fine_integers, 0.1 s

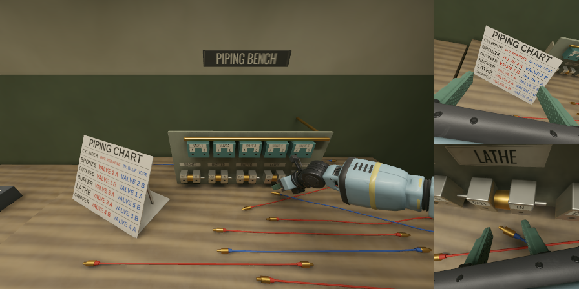R 652 -288 911, 54 20 -82, 34 -94 -1, 50. L 360 516 1252, 83 -9 -55, -11 -99 0, 110. Base. Camera 170 0 1404, 87 0 -49, 0 -100 0
65224,-28815,91064,-28480,-4885,-9018,5018,35982,51562,125157,27192,-1492,14704,11000,0,0,0

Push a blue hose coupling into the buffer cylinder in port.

65230,-28823,90744,-28414,-5063,-9001,5018,35995,51560,125137,27190,-1495,14699,11000,-16,24,-1
